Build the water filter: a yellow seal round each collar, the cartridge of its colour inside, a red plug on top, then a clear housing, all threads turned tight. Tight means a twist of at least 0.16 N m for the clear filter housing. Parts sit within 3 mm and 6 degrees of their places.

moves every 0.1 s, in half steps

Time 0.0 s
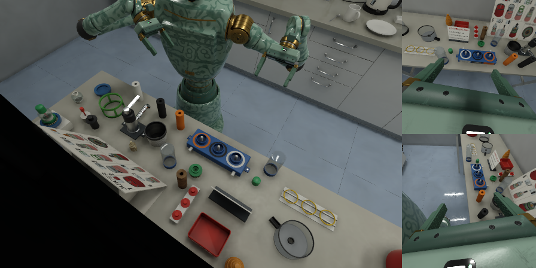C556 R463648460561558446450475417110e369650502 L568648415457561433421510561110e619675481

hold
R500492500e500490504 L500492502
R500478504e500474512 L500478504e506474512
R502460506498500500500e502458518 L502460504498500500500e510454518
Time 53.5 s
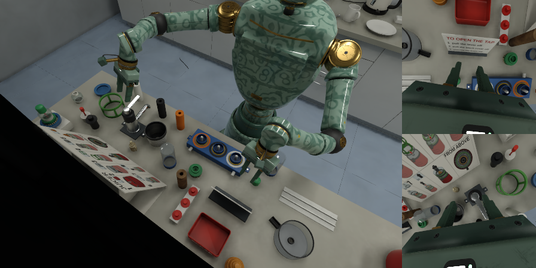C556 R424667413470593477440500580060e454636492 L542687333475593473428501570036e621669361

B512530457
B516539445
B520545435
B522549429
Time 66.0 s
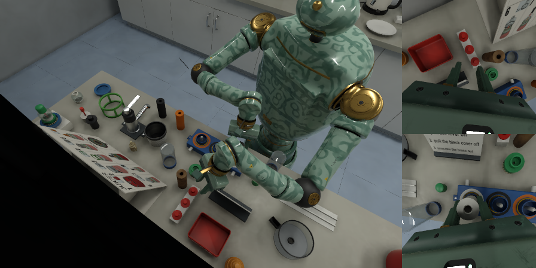C556 R540698367491593465403500525037e503662441 L502687324465593488468501595036e584669313

R500510500
R500510502
R500512502
R500500500
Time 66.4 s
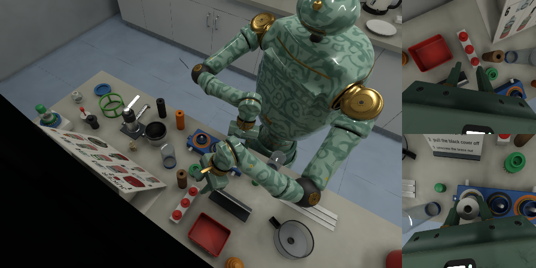C556 R541699367491593464403500525037e503663442 L502687324465593488468501595036e584669313

hold
hold
hold
hold
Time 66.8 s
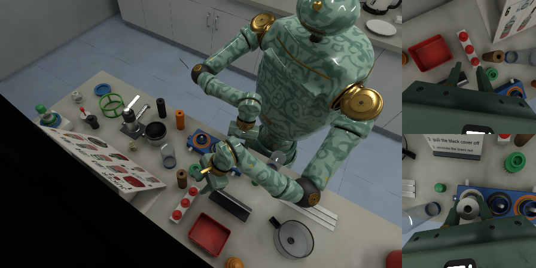C556 R540699366491593465403500525037e503663442 L502688324465593488468501595036e584670313

hold
R500500502500500500519
hold
hold
R502498500
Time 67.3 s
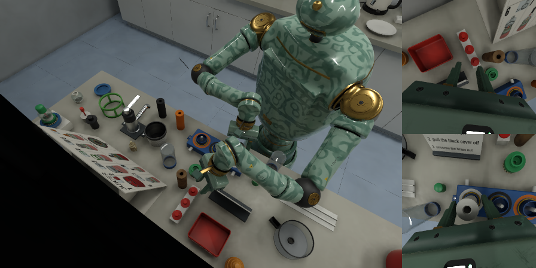C556 R540700367491593465403500525056e503663442 L502687324465593488468501595036e584669313

hold
hold
R500494502
R504472512
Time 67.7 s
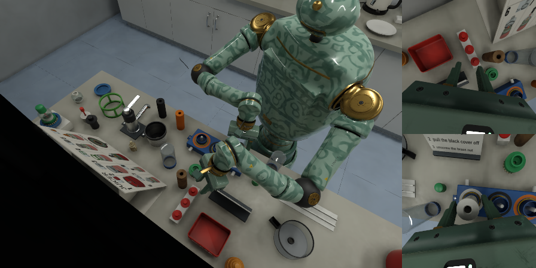C556 R540699367491593465403500525056e503663442 L502687324465593488468501595036e584669313

R505448522
R499440530500502502500
R487446538502508500500
R459456555502516498500
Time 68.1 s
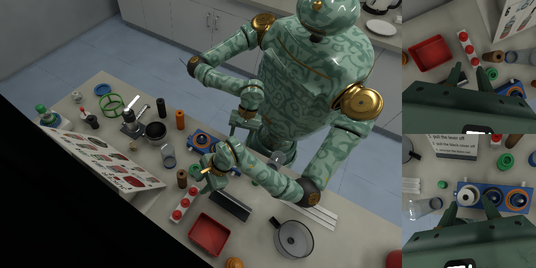C556 R540689371490593464404500526056e498653443 L502687324465593488468501595036e584669313

R434466570502522498503e464466577
R418474578502526498500e469474593
R414478578504528498500e475474599
R412482576504530498500e483476601
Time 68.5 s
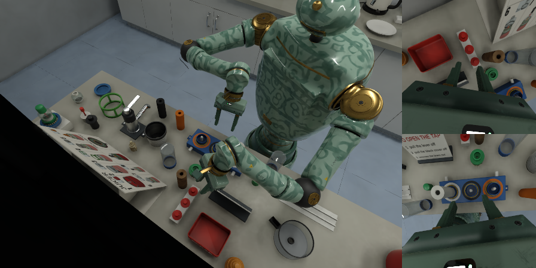C556 R524682388485594468410501544059e491647462 L502688324465593488468500595036e584670313

R410488574502532500500e491482600
R406500573502532500500e501494598
R404512569502532500500
R404518567502532502500
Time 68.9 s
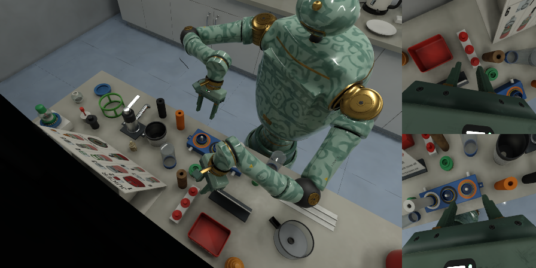C556 R504682403479594474423501564059e491645483 L502687324465593488468501595036e584670313

R404520567500532502500
R404520567500532502500
R406520567500532502500
R408520569500532502500
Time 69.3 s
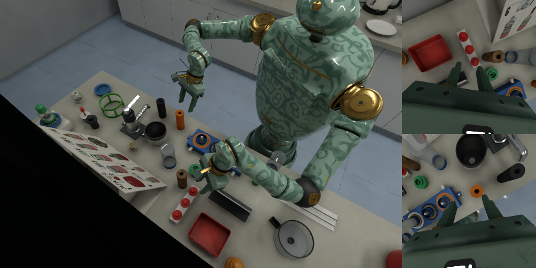C556 R484686418473594480440500580059e495646499 L502687324465593488468501595036e584670313

R408520567500532502500
R414518562500530500500
R424516556498528502500
R439514546498524502500
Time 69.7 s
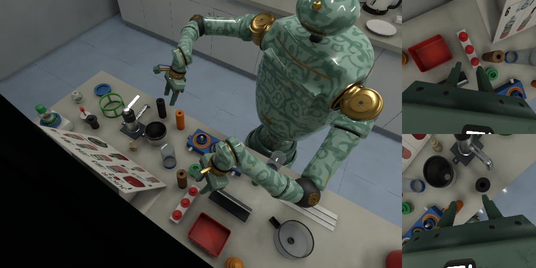C556 R465691431469594486459500591059e499646508 L502688324465593488468501595036e584670313

R457512531500518502500
R478506517
R494502506
hold
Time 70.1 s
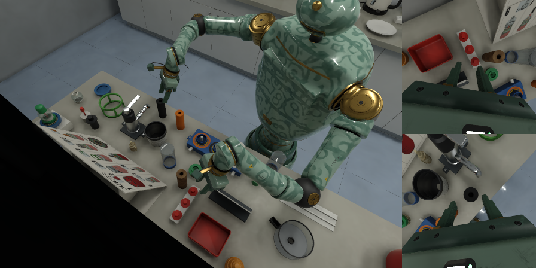C556 R459693435467594489467499594059e500646509 L502688324465593488468501595036e584670313

R502498500500502500500
hold
hold
hold
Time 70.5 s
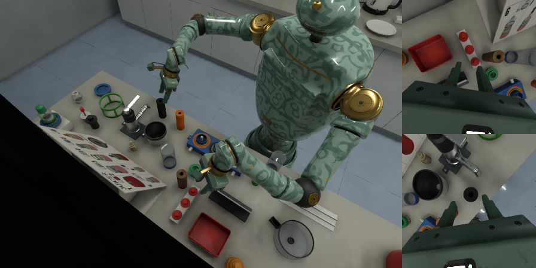C556 R460693435467594489468500595059e500646509 L502687324465593488468501595036e584670313

R494518502
R486536502
R484546500
R484546500
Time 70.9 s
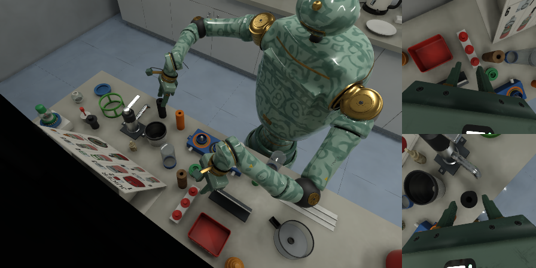C556 R457700436468594489468499595059e500649509 L502688324465593488468501595036e584670313

R486542498
R488536496
R492528498500500502500
R494520498
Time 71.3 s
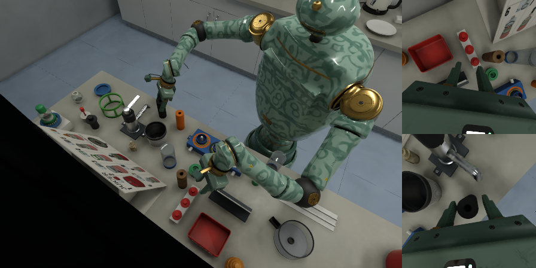C556 R454708435467594489468499595059e500652507 L502688324465593488468501595036e584670313

R498510498
hold
hold
R500498502500500500472
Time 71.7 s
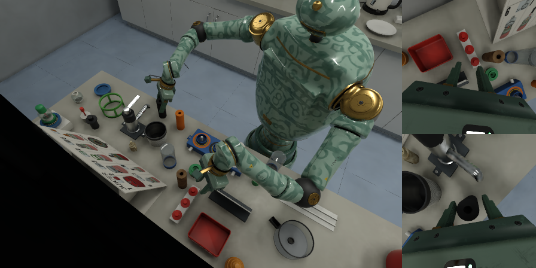C556 R454709435467594489467499595054e500653506 L502687324465593488468501595036e584670313

hold
hold
hold
hold
R502500500500500500490
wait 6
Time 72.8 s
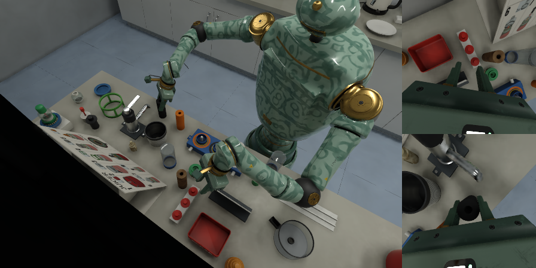C556 R454709435467594489467499595038e500653506 L502687324465593488468501595036e584670313

R502474500500498500500
R504444500500496498500
R510414496500490498500
R520402493502486498500
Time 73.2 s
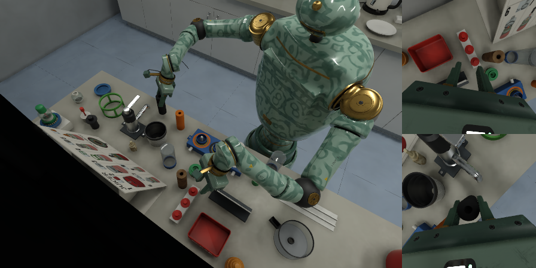C556 R455698435468594488464499593038e499649507 L502687324465593488468501595036e584670313

R534400489502484496500
R549404481502482496500
R565416470502480496500
R577432460502478498500
